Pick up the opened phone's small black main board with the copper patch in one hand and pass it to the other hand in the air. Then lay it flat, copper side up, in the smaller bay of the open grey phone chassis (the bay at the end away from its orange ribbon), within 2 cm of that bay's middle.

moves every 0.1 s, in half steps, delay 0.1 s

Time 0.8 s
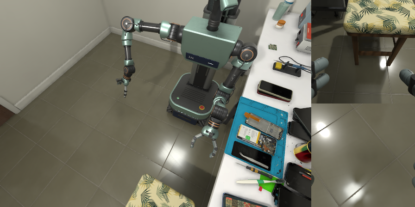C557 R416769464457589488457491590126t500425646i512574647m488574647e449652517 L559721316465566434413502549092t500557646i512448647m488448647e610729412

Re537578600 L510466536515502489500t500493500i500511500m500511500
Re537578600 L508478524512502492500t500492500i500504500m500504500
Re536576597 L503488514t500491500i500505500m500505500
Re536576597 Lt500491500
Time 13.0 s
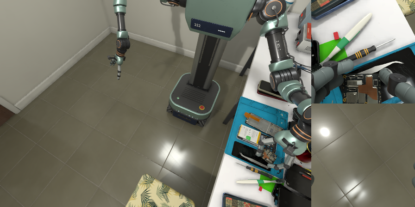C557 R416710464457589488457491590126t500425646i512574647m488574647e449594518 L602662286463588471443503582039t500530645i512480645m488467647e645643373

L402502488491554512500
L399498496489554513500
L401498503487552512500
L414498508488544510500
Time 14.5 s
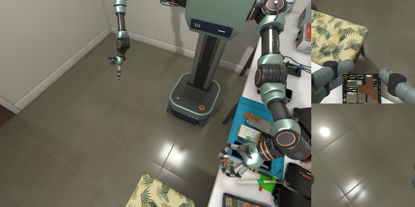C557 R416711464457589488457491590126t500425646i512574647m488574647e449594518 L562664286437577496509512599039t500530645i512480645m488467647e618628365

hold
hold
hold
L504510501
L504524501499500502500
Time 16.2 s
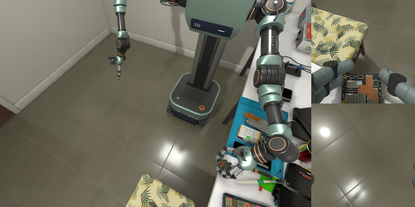C557 R416710464457589488457491590126t500425646i512574647m488574647e449594518 L562675286436577496509513599039t500530645i512480645m488467647e618629366

hold
L503500503
L504498501500500500500t500493499m500511498
L502496501t500498500m500504500
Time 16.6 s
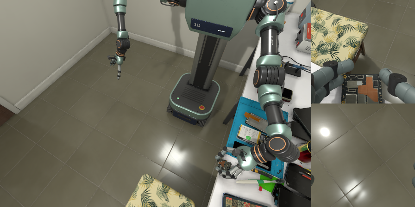C557 R416711464457589488457491590126t500425646i512574647m488574647e449594518 L562675286436577496509513599039t500530645i512480645m488467646e618630366

Lt500501500i500499500m500499500
Lt500502500i500498500m500498500
Lt500503500i500496500m500497500
L503498503499500502500t500504500i500495500m500496500
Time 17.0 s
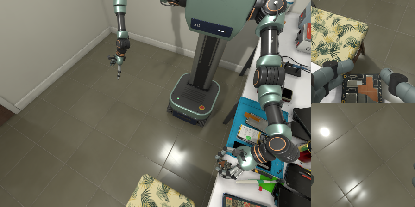C557 R416711464457589488457491590126t500425646i512574647m488574647e449594518 L562674286436577496509513599042t500532645i512479645m488465647e618630366

Lt500508500i500484501m500492500
Li500485502m500495500
Li500487502m500499500
hold
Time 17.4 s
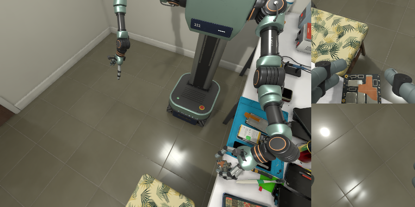C557 R416710464457589488457491590126t500425646i512574647m488574647e449594518 L562675286436577496509514599058t500538645i512468646m488459647e619630366

Li500497500
hold
hold
R507502505491514495500t500508500i500492500m500492500 L503484503498500499500
R514508509483528489500t500512500i500488500m500488500e507516526 L502470507494498498500
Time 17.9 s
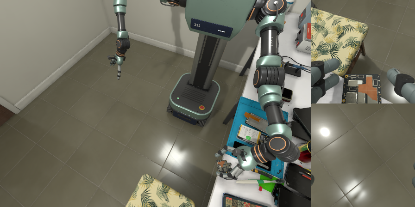C557 R416711464457589488457491590126t500425646i512574647m488574647e449594518 L562674286436577496509514599062t500540645i512461646m488460647e619630366

R518510509478534485500t500511500i500489500m500489500 L503464514484496496500
R521510506477536483500t500509499i500489499m500489499 L505468521476494495500
R522510504479536483500t500507500i500489500m500489500 L506472524474492495500
R523512502480532486500t500506500i500489500m500489500e525550546 L505478526470490495500
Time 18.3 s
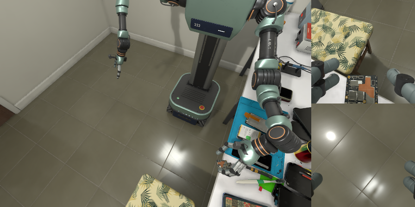C557 R420713465463592484479509597107t500437646i512561647m488561647e452600526 L563668288438577485507524597062t500540645i512461646m488460647e622640371

R520514499480534486500t500506500i500488500m500488500e531558548 L505484527468490494500t500492500i500508500m500508500
R516514491475540486500t500506500i500489500m500489500e532560540 L505488527466492494500t500488500i500512500m500512500
R513510482471546485500t500507500i500495500m500495500e533560532 L505492527466492494500t500488500i500512500m500512500
R507506475470548484500t500508500i500496500m500496500 L505496526465492495500t500492500
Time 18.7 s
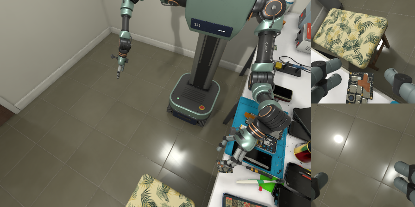C557 R424717464468592478508526596085t500445646i512547647m488547647e458612536 L564665293444574463502546589052t500535646i512466647m488466647e626654381

R504504467469548486500t500509500 L505498526465492495500t500496499m500504499
R503504463467548485500t500503500i500494500m500494500 L505502527466492494500t500498500i500502500m500503500
R504500456468548484500t500499500i500499500m500499500 L503504525466490494500t500497500i500502500m500503500
R502498449468548482500t500502500 L504508523466490494500t500493499i500505499m500505499
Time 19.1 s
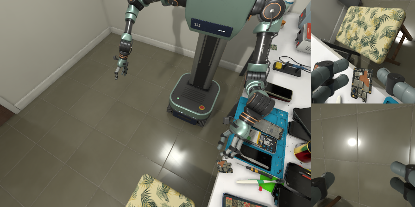C557 R425719457469590468544543579073t500454646i512543647m488543647e465625540 L565664298450564442500567574036t500527645i512473647m488473646e628664393

R503496508505492504500t500508499i500495499m500495499 L507498494498500499500t500499500i500501500m500501500
Rt500520497i500486498m500486498 Lt500495499i500504499m500504499
Rt500529494i500478496m500478496 Lt500492498i500507499m500507499
Rt500526494i500482497m500482497 Lt500489497i500509498m500509498
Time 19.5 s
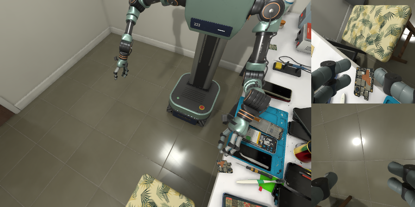C557 R425719456469589466550545574061t500460645i512538646m488538646e466626540 L565663299451562439500570571030t500523645i512476646m488476646e628665395

Rt500516496i500490498m500490498 Lt500491497i500508498m500508498
Rt500505499i500497500m500497500 L503498499
R503496499t500500501 L502490501
L500484500
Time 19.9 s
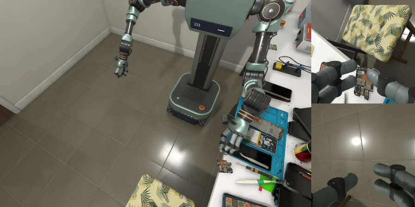C557 R425719455469589466549545574020t500485640i512521643m488521643e466627540 L565663298451562439500570571010t500513642i512485644m488485644e628665395

L498484499i500501500
hold
Rt500484505i500508503m500508503 L504498501t500511504i500492503m500492503
Rt500479505i500515503m500515503 Lt500512504i500491503m500491503
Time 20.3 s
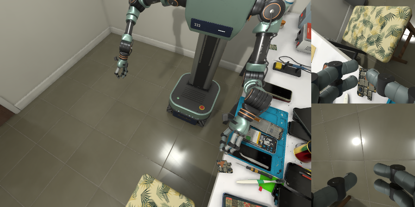C557 R425718455469589466549545574021t500484641i512521644m488521644e466626540 L564661298451562439500570571009t500512641i512486644m488486644e627664394

Rt500474504i500521503m500521503 L504500501m500492502
Rt500483501i500516501m500516501
L502500501
hold
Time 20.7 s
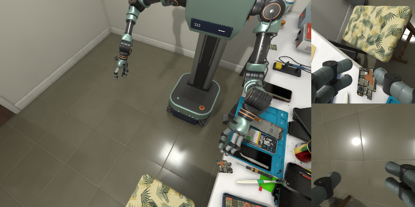C557 R425718455469589466549545574063t500459646i512539647m488539647e466626540 L565661298451562439500570571028t500523645i512478647m488478647e628664394

R501498498t500504500i500496500m500496500 L500498500
R498496489493510497500t500512500i500488500m500488500 L492488493497498503500
R494494476484524492500 L481476482494494504500
R493492463476536489500t500512500i500488500m500488500 L466462472488488508500
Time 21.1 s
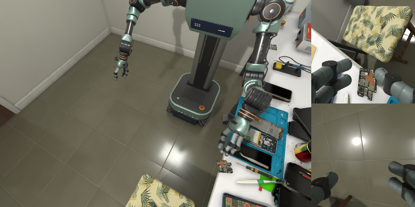C557 R425718454469589465552546572062t500460646i512539647m488539647e466628540 L564660298451561438499571571029t500524645i512477647m488477646e627664394

R493490450471542485500t500505500i500496500m500496500 L454454463481484510500
R494490442468544482500t500508498i500494499m500494499 L461464468476482508500
R498490437467544481500t500503500i500497500m500497500 L474482477471480504500
R502488432465544478500t500505500i500494500m500494500 L492502493468480501500
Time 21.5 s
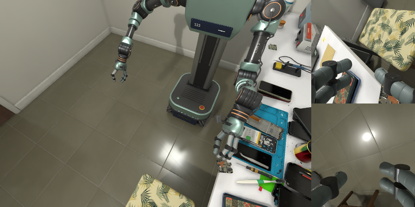C557 R423717444467584458575551543042t500471646i512529647m488529647e471639537 L555652290455550426487578561029t500524645i512477647m488477646e615663394

R503484429466542476500t500502500i500497500m500497500 L505520508465482495500
R507482424467540475500t500515496i500488497m500488497 L521538525465486491500
R511480419466540472500t500504499i500497499m500497499 L531550537464490487500
R515476416466538470500t500511497i500491498m500491498 L535554548468494484500
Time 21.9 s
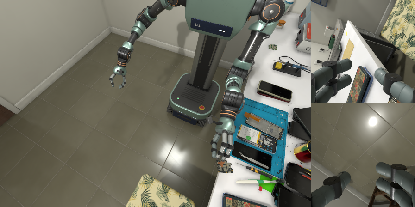C557 R423714427467578447591541504030t500477645i512523646m488523646e477652528 L556656291467531411484591537029t500524645i512477647m488477646e610669408

R520472407465536468500t500494502i500504501m500504501 L538560557470496482500
R524468402465534468500 L537562555477498483500
R528462397466532466500 L534568547481498482500
R531456396467530464500 L518556505488490487500
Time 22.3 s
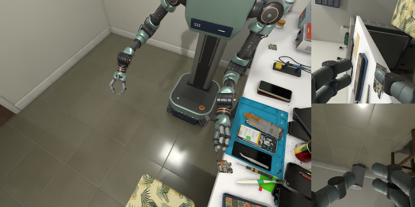C557 R427709407469571437594515471024t500480645i512521646m488521646e483663514 L563669302473515405496598517029t500524645i512477647m488477646e616676426

R535450391465528461500 L504548461493482491500
R534454404472522466500 L497524441498478495500
R532456420476516472500 L496510447501478498500
R527462440481512478500 L498500465500484500500
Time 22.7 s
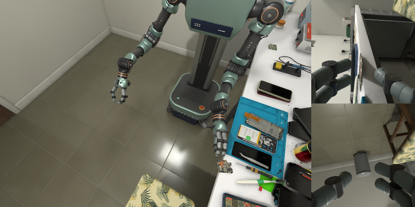C557 R434699385473563427586481452030t500477645i512523646m488523646e489669496 L565679297484511402502599511029t500524645i512477647m488477646e614675424

R519472460489506485500 L501498481500490500500
R512482479495504492500 L501498492500494500500
R505492493497502497500
L502498501
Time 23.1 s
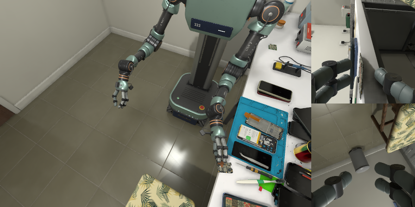C557 R438693375476559423579466449030t500476645i512523646m488523646e491670488 L565679291493511401501599511029t500524645i512477647m488477646e609672418

hold
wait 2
R501498503
hold
R501496503
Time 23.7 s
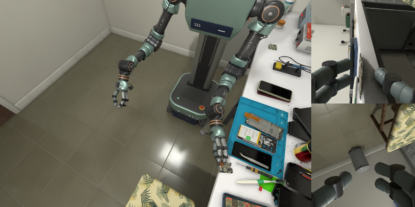C557 R438693375476559422579465450030t500476645i512523646m488523646e491670488 L565679291493511401501599511029t500524645i512477647m488477646e609672418

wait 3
L502496501t500496500i500505500m500504500
Lt500495500m500505500
Lt500495500i500506500
Lt500495500i500506500m500505500
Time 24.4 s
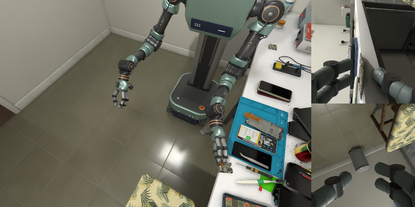C557 R438693375476559422579465450030t500476645i512523646m488523646e491670489 L565679291493511401501599511024t500521645i512480647m488480647e609672418

Lt500495500i500506500m500505500
Lt500495500i500506500m500505500
Lt500495500i500506500m500505500
Lt500495500i500506500m500505500
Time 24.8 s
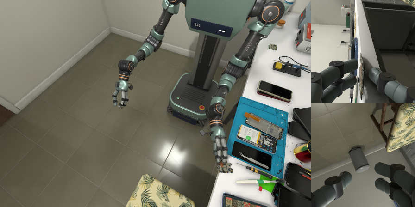C557 R438693375476559422579465450030t500476645i512523646m488523646e491670489 L565679291493511401501599511013t500516645i512486647m488485647e609672418

Lt500495500i500506500m500505500
Lt500495500i500506500m500505500
Lt500495500m500505500
Lt500500499i500501499m500505500
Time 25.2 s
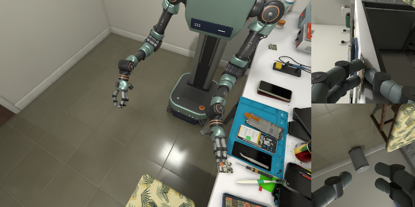C557 R438693375476559422579465450030t500476645i512523646m488523646e491670489 L565679291493511401501599511002t500510646i512492647m488490647e609672418

Lt500497499i500504498m500502499
Lt500493497i500507497m500504498
Lt500489495i500510496m500507496
Lt500489495m500508496
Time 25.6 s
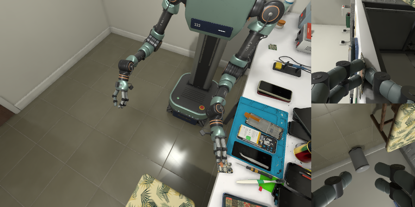C557 R438693375476558422579465450030t500476645i512523646m488523646e491670489 L565679291493511401501599511000t500510646i512493647m488492647e609672418

Lt500489495i500510496
hold
hold
R510486485496502494500 L499488502
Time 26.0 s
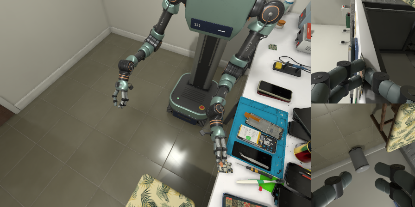C557 R438693375476558422579465450030t500476645i512523646m488523646e491670489 L565679291493511401501599511000t500509645i512494647m488492646e609672418

R517472466490504488500 L497476501
R524460449486508480500 L491460496502500501500
R529452440484508475500 L478450490504504500500
R536444434482508474500 L452448480513512499500
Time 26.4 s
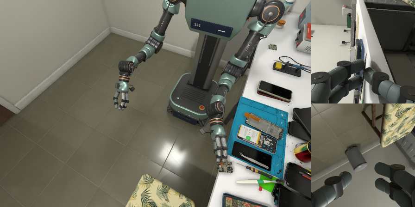C557 R442687366479555419572453450030t500476645i512523646m488523646e493670483 L563673291492512401501599512000t500509645i512494647m488492646e608672418

R537442437482508474500 L431458474520522497500
R537438437483506472500 L417464475520532497500
R538438439484504475500 L419474482519534496500
R542434441484504475500 L417472488516538497500
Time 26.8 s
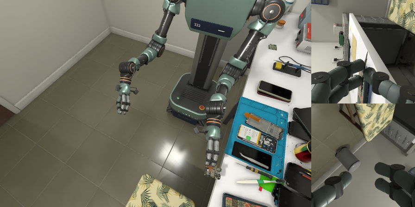C557 R449674352486548413558433454030t500476645i512523646m488523646e496668471 L548665285476525406506597524000t500509645i512494647m488492646e602667409

R543434443484504475500 L419470493511538500500
R542432445487502474500 L423464499507540503500
R545432449487502474500 L424460503506540502500
R546434453488500476500 L429454507501540503500
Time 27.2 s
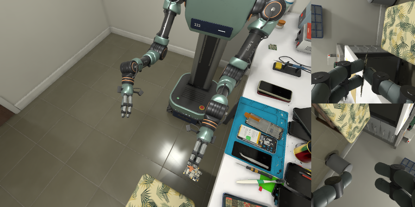C557 R458660339492540409543419460030t500476645i512523646m488523646e499664460 L529659284451532419514595529000t500509645i512494647m488492646e598660399

R547430454488500476500 L431446512498540506500
R547428456488498476500 L437440515495538509500
R548428458488498476500 L440434516493538512500
R549428461490498477500 L446428518491536514500
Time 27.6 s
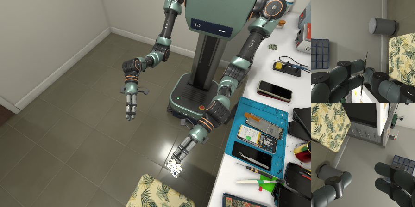C557 R469646329499533405527409468030t500476645i512523646m488523646e503660450 L514647287429528435517596522000t500509645i512494647m488492646e596653391

R552428464491496479500 L451422518488534515500
R553426467491496479500 L456414520485534516500
R550430470491496479500 L464412521485530518500
R546436475492496482500 L474420518485524518500
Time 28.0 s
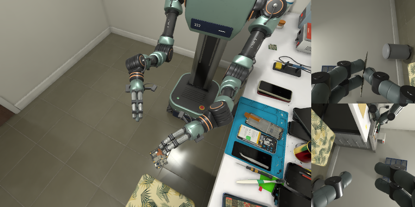C557 R480630321506526403512404475030t500476645i512523646m488523646e507654441 L503630291413514454511599510000t500509645i512494647m488492646e594645385

R537450482495496485500 L484434513487518517500
R525464490495496490500 L490452509491512512500
R517476496496498494500 L495466509495508509500
R509488499 L497482507
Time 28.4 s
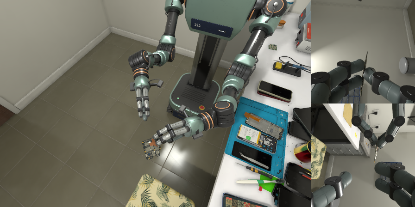C557 R487621317511521403503402479030t500476645i512523646m488523646e510649436 L499618293407501464501600501000t500509645i512494647m488492646e593639380

hold
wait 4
L499498504
hold
hold
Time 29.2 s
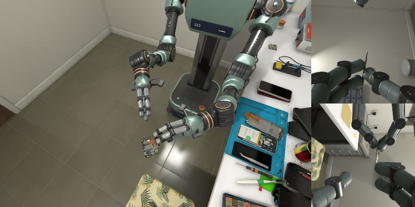C557 R487620317511520403503402480030t500476645i512523646m488523646e511649435 L499616293406500465500600500000t500509645i512494647m488492646e593638380

hold
R501498503 L500498504
R501504503e496504499 L500502504e499502497
R501510503e496510499 L501510503e499508497
R501518503e496518499 L501518503e500516496
